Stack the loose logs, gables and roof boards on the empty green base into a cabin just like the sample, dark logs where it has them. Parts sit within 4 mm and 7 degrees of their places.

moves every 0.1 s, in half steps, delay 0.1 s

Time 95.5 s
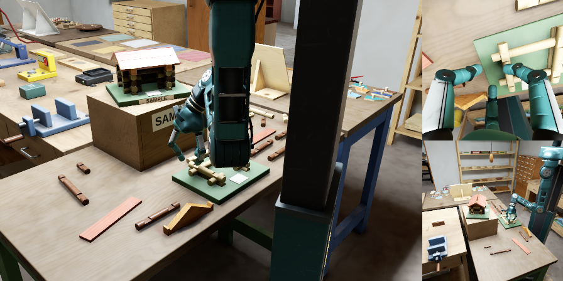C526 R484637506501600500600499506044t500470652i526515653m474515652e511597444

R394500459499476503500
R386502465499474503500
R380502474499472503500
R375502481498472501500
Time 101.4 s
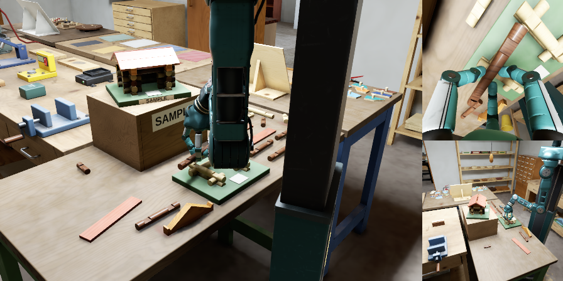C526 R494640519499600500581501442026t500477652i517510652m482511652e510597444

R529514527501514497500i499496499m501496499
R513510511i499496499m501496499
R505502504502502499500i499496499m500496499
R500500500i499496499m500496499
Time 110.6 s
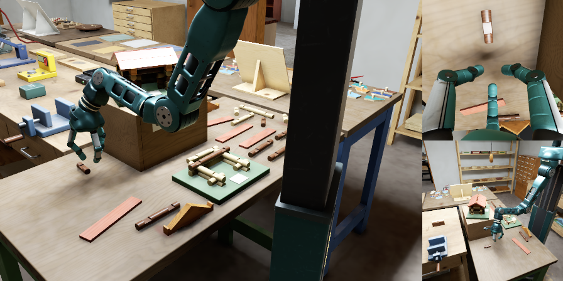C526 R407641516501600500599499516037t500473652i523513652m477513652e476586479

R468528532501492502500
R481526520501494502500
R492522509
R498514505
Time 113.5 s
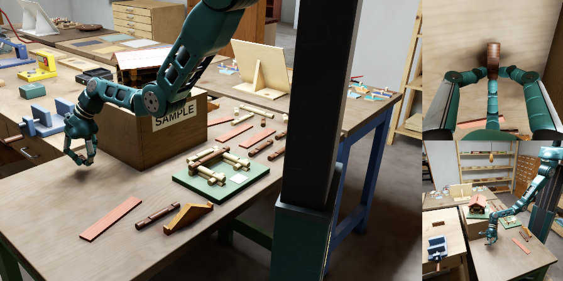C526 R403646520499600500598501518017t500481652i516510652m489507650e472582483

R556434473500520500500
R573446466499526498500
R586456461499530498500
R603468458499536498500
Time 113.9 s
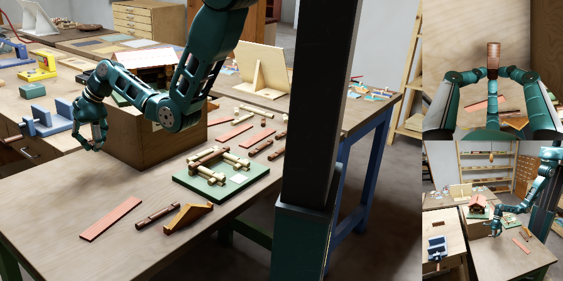C526 R415632515499600500600501503017t500481652i516510652m489506650e482590475

R618478457499542498500
R629488460499546498500
R632496465499548498500
R633500476498548497500
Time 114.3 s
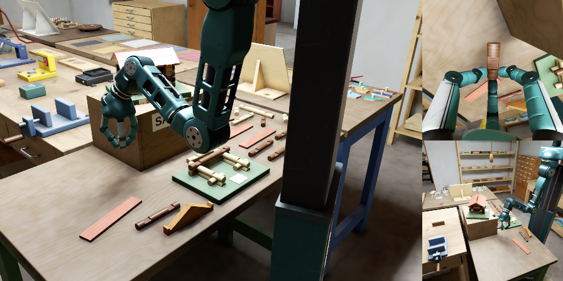C526 R443626505498600500595501469017t500481652i516510652m489506650e506597456

R636502488500548496500
R634502502501548497500t500505498i496497499
R630502511501548497500
R623504518499544498500
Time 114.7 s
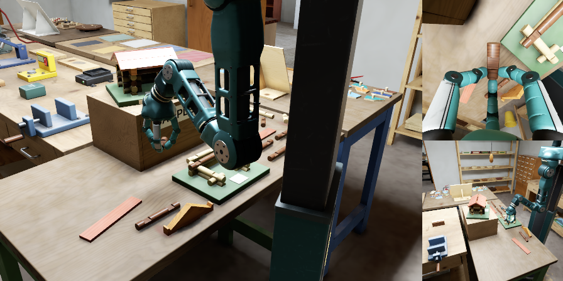C526 R472626503499600500578501438017t500482652i517510652m489506650e517596439

R613506526499540498500
R608508533500538496500t500503499i495496498
R606514537500536496500
R610526544501538497500
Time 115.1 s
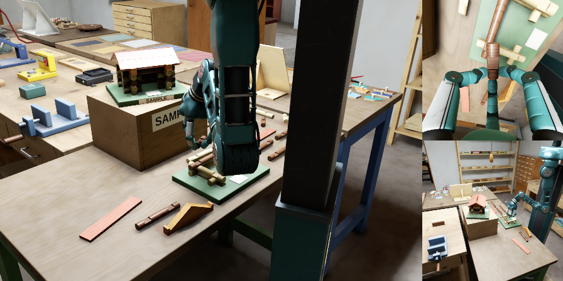C526 R493626508499600499559500419017t500482652i517510653m489506650e513595434

R612538547501540497500
R593550539501532497500
R566558527501522497500
R537552516501512497500
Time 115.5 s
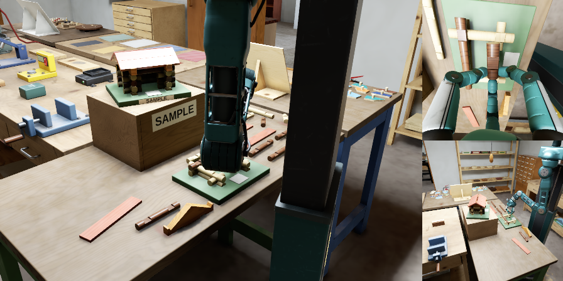C526 R517636517499600499534500406017t500482652i517510653m489506650e506596440

R516538507
R504522503501502497500
hold
hold
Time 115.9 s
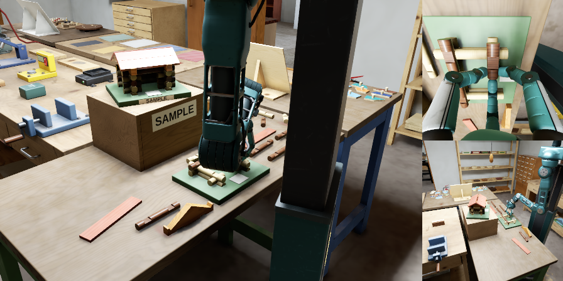C526 R520642519500600499530500405017t500482652i517510653m489506650e506596440

hold
R501508502502498499500
R502516503502496499500
R502516503
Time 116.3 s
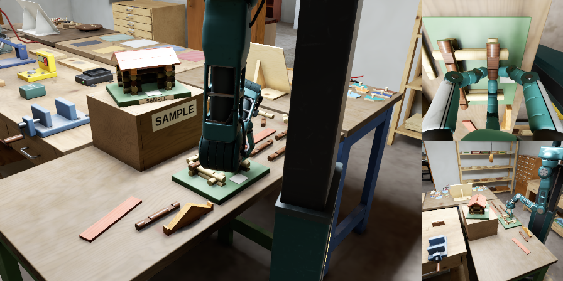C526 R520643519500600500530500405017t500482652i517510653m489506650e506596440

R501510502
R500506500
R500504500
hold
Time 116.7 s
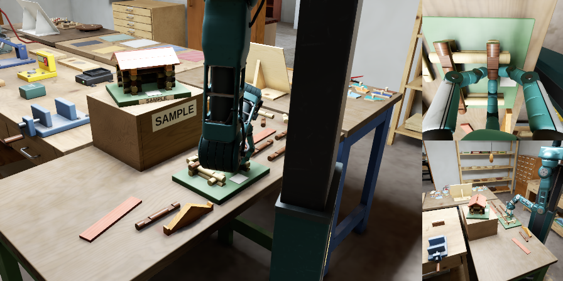C526 R520646519500600500531500405017t500482652i517510653m489506650e506596440

R499500503
R501500502
R503502498
R502502495
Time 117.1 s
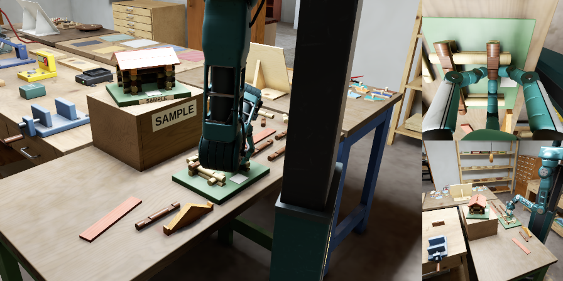C526 R520646519500600500531500405017t500482652i517510653m489506650e506596440

R497500495
R496500500
hold
R499502503
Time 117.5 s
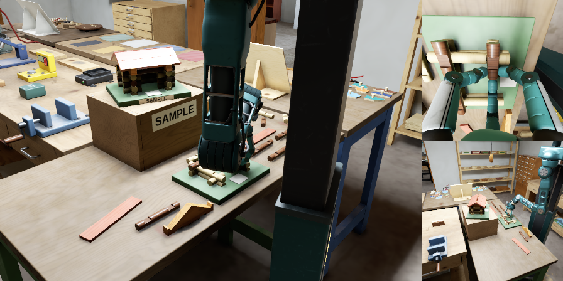C526 R520646519500600500531500405017t500482652i517510653m489506650e506596439

R501504502
R501504502
hold
hold
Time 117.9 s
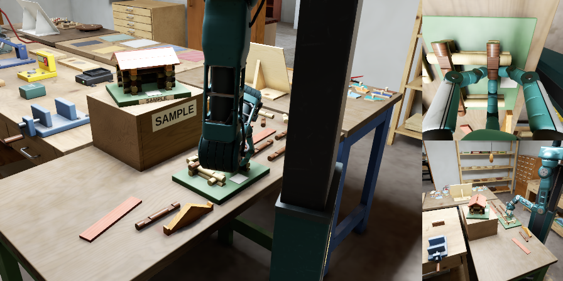C526 R520647519500600500531500405017t500482652i517510653m489506650e506596440

Rt500503499i497497499
Rt500501500i499499500
Rt500499500i501500500
Rt500499500m499501500
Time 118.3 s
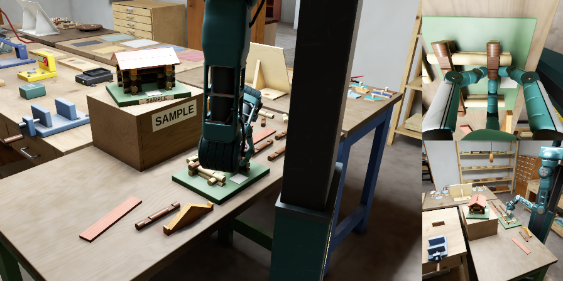C526 R520647519500600500531500405018t500481653i517510653m489506650e506596440

Rt500498499i502501499m498501500
Rt500497499m497502500
Rt500497500i502501500m497502500
Rm495503501
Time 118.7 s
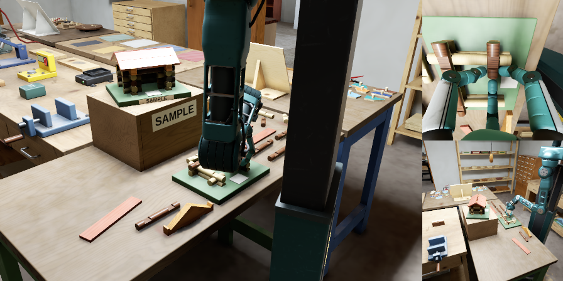C526 R520647519500600500531500405023t500478652i519511652m487508650e506596440

Rt500497500i503502500m493504501
R499496498t500497500m493504502
R498490497
R498480497m497502501
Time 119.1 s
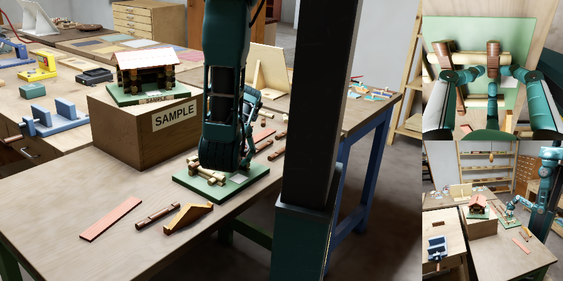C526 R520646519500600500531500405033t500475652i522513652m480512652e506596439

R497472499
R485460506500494500500
R467452511498486501500t500498500i501501500m499501500
R435460523498474501500
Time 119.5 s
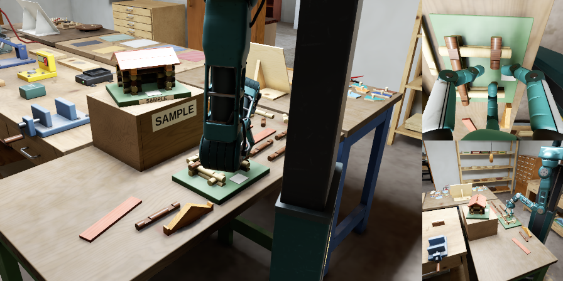C526 R518639519500600500534500406035t500474652i522513652m478513652e507596440

R406476532500464500500
R405494531500464500500
R421506526499468503500
R446512519499478503500
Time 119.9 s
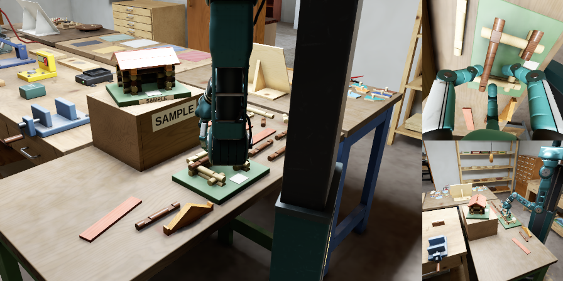C526 R500635525501600500556499417038t500472652i523513652m477513652e510597447

R469514510501488502500
R486510503501494502500
hold
hold
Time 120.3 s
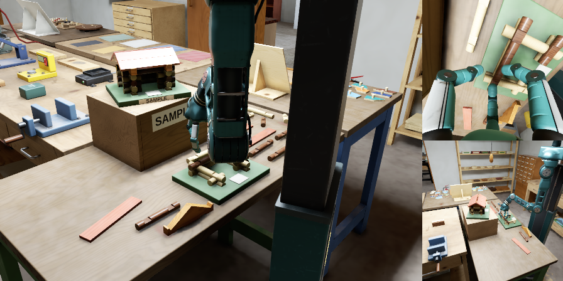C526 R493637528500600500563500422038t500472652i523514652m477513652e510597450

hold
B500500503
B500500514
B500500529
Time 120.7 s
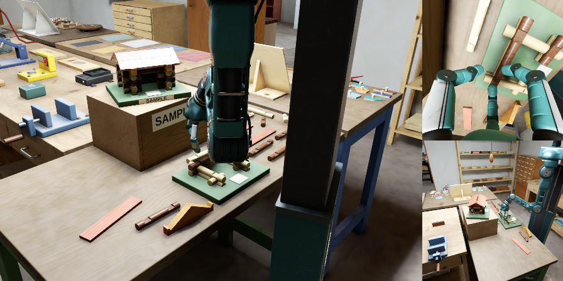C526 R493637527500600500563500423038t500472652i523514652m477513652e510597450

R499500498 B500500543
B500500555
R497500499 B500500564
B500500570
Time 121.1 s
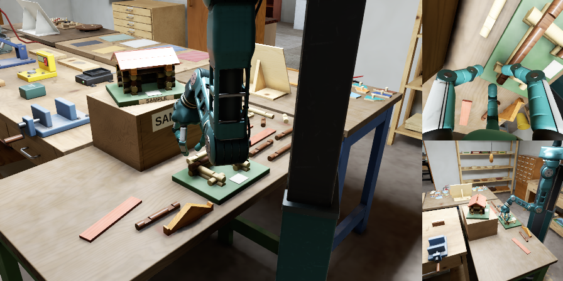C526 R482637521500600500574500432038t500472652i523514652m477513652e510597448

B500500573
B500500573
B500500569
B500500562
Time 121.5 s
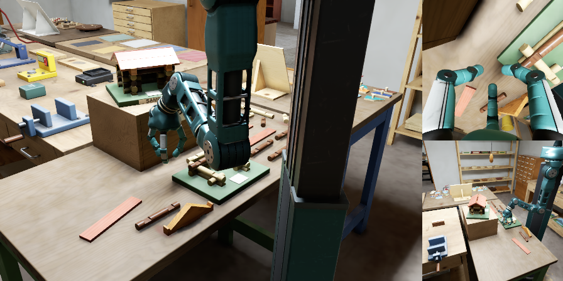C526 R466637509500600500586500450038t500472652i523514652m477513652e509597444

B500500552
B500500540
B500500526
B499500512
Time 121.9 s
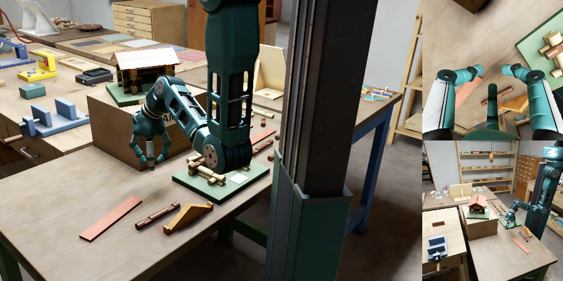C526 R457637500500600500593500463038t500472652i523514652m477513652e510597441

R502500502 B496500502
B488500499
B479500499
B469500499
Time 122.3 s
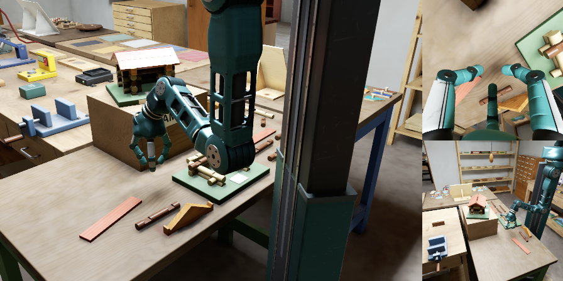C526 R459638499500600500593500464038t500472652i523514652m477513652e512597441

B461500499
B453500500
B447500500
B441500500
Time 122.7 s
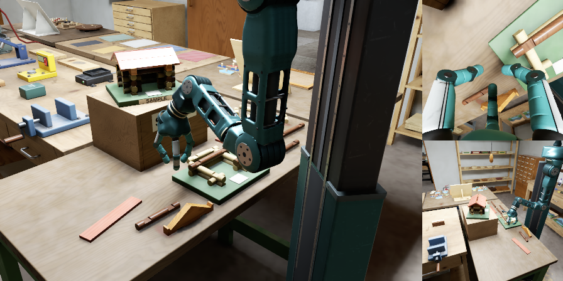C526 R478637502500600500593500464038t500472652i523514652m477513652e528597443

B436500500
B433500500
B431500500
B431500500
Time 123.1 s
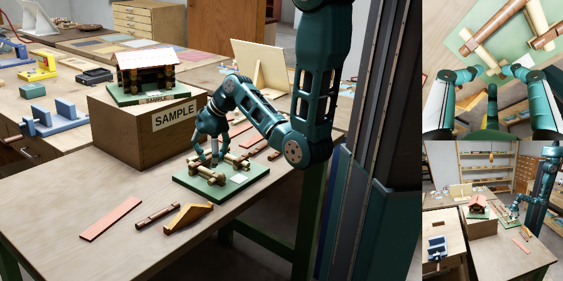C526 R506637505500600500593500464038t500472652i523514652m477513652e555597446

B431500500
B433500500
B437500500
B441500500
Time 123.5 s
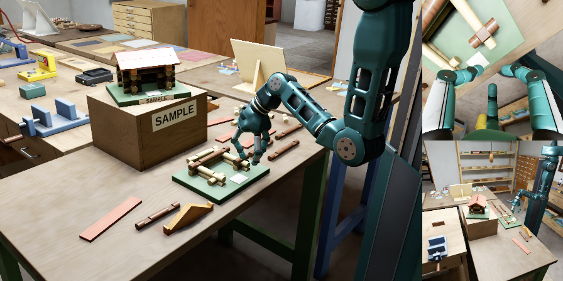C526 R535637509500600500593500464038t500472652i523514652m477513652e585597450

B446500500
B452500500
B460500500
B469500500
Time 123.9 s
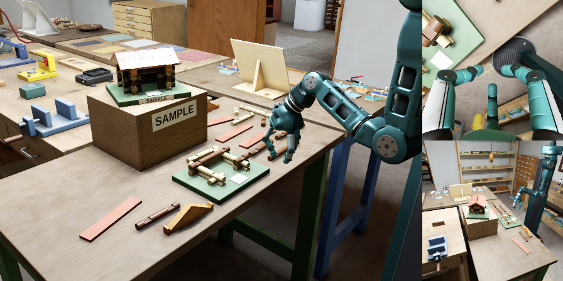C526 R558637512500600500593500464038t500472652i523514652m477513652e608597453

B478500500
B487500500
B495500499
B499500493
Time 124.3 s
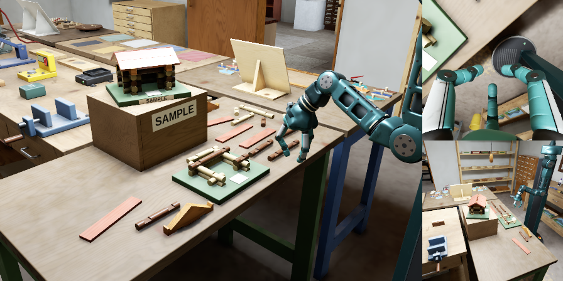C526 R566637513500600500593500464038t500472652i523514652m477513652e619597454

B500500483
B500500471
B501500461
B500500452
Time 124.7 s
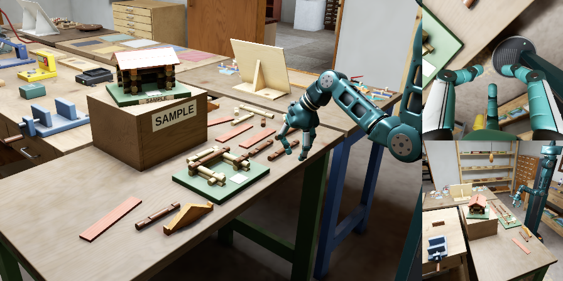C526 R569637517500600500591500458038t500472652i523514652m477513652e619597455

R502500502 B500500444
B500500436
B500500431
B500500426
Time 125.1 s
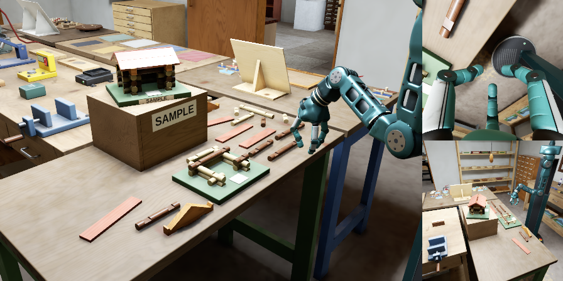C526 R583637530500600500580500441038t500472652i523514652m477513652e618597459

B500500422
B500500421
B500500421
B500500421
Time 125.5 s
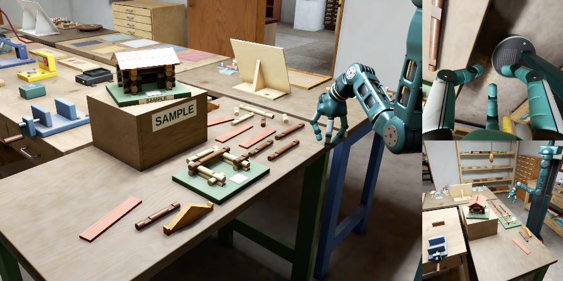C526 R599637540500600500566500425038t500472652i523514652m477513652e619597463

R500500500 B500500424
B500500428
B500500434
B500500441
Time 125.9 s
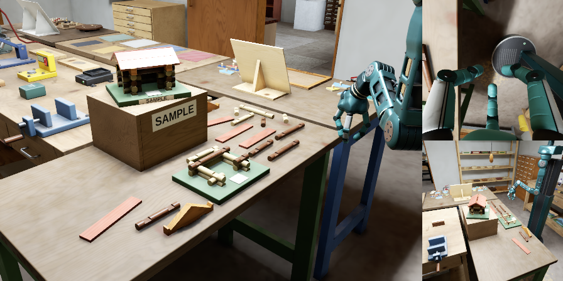C526 R620637547500600500546500411038t500472652i523514652m477513652e621597468

B500500449
B500500458
R497500500 B500500468
B500500478
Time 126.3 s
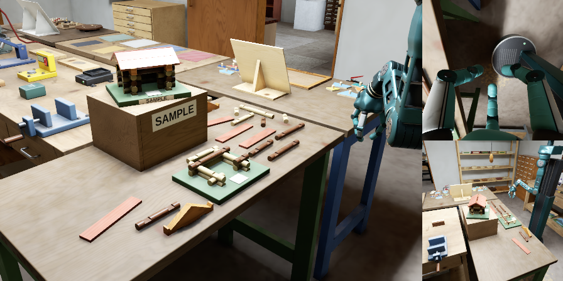C526 R631637548500600500535500406038t500472652i523514652m477513652e622597469

B500500489
R498500499 B504500497
B515500501
B529500501
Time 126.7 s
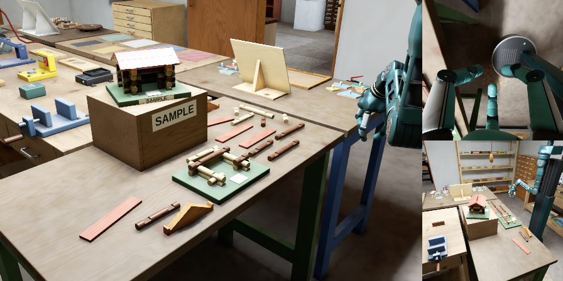C526 R633637549500600500532500405038t500472652i523514652m477513652e622597470

B541500500
B551500500
B558500500
B561500500
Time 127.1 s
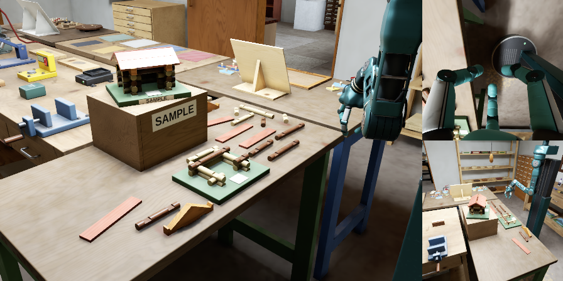C526 R619637562500600500532500405038t500472652i523514652m477513652e610597481

B559500499
B554500499
B545500500
B534500500
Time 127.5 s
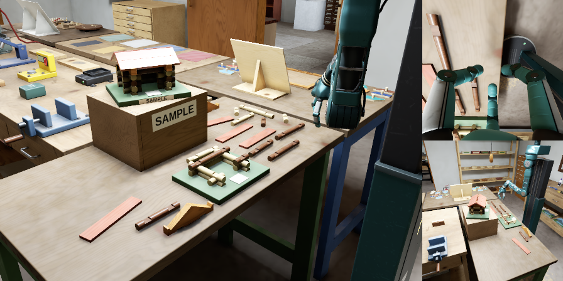C526 R600638579500600500532500405038t500472652i523514652m477513652e592597499

B520500500
hold
hold
hold
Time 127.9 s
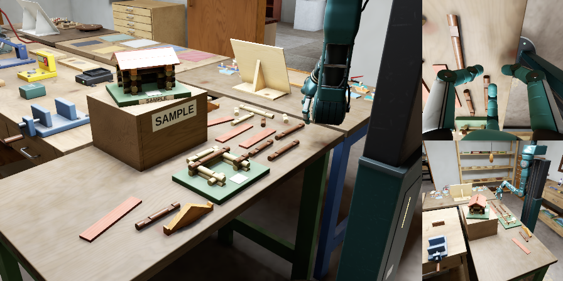C526 R595638584500600500532500405038t500472652i523514652m477513652e584597506

hold
hold
hold
hold
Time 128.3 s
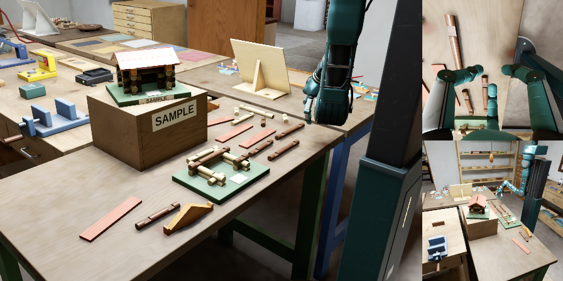C526 R596637584500600500532500405038t500472652i523514652m477513652e585597505

hold
hold
hold
R496500505503492500500
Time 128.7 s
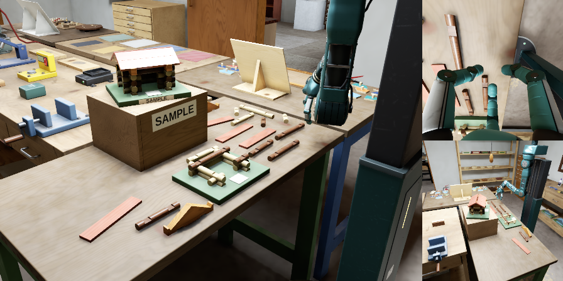C526 R596637583500600500532500405038t500472652i523514652m477513652e585597505

R492500506507482498500
R488500511514470496500
R484500516519456496500
R479500522526440491500
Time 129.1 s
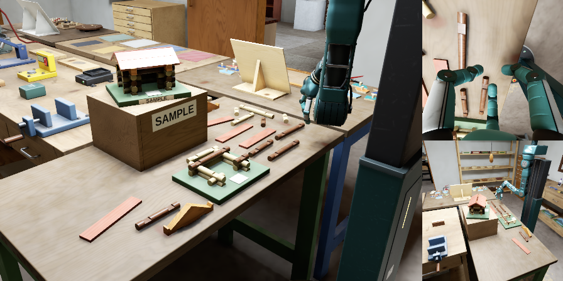C526 R593637586501600510552508415038t500472652i523514652m477513652e584597504

R477502527530428486500
R473502532532422480500
R470500535532420477500
R470500535530420473500
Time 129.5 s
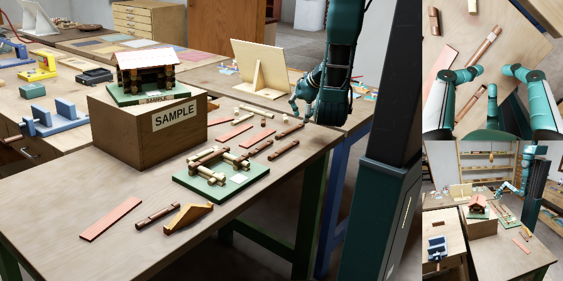C526 R588638592503595531587513452038t500472652i523514652m477513652e584597503

R470500535528418466500
R470500535527420462500
R469500537524422460500
R469502537519424456500
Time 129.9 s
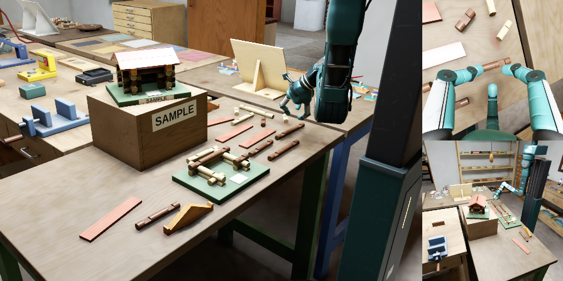C526 R582637600501586551599492511038t500472652i523514652m477513652e585597508

R468500538516426453500
R468500538511426449500
R469500539508426447500
R469500539505428444500
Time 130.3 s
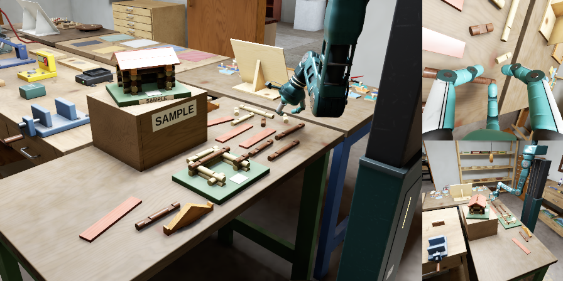C526 R575638609500579561569456558038t500472652i523514652m477513652e586597518

R468500538502428444500
R468500538497430445500
R469500539492430444500
R469502539490430444500
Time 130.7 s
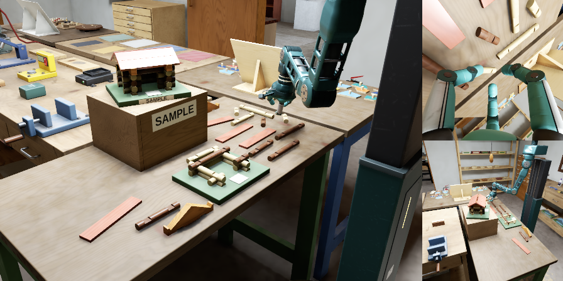C526 R568638617500579561507439579038t500472652i523514652m477513652e582594530

R468504538488430446500
R468510538487428447500
R469516537486430449500
R475522529485444459500
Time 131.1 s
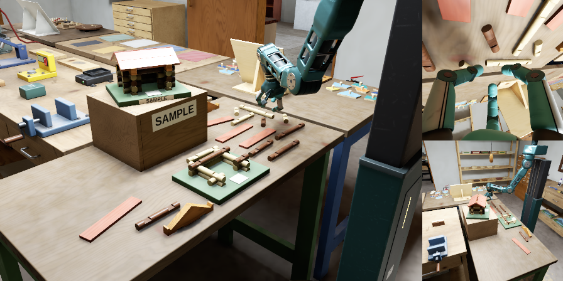C526 R561640626502584554443457570038t500472652i523514652m477513652e573588543

R483526520487458468500
R491526511491476482500
R496520505495490493500
R499510502497496497500
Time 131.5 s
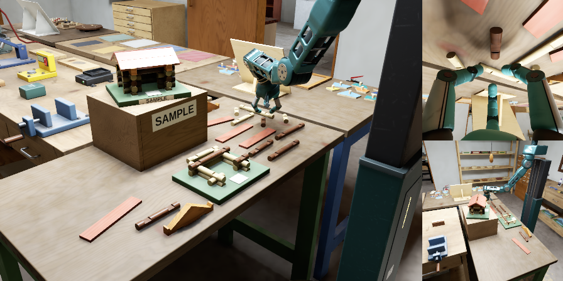C526 R558645629505588547419476554038t500472652i523514652m477513652e567583551

R500502500
hold
hold
R496508499500502500500
R494518498500504500500
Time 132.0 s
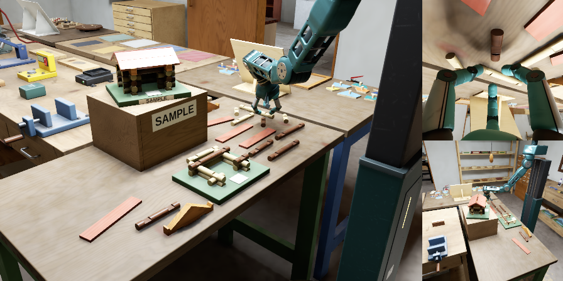C526 R558646629505588546418477553038t500472652i523514652m477513652e566582552

R493522499
R494522500502502501500
R497528500
R500532500
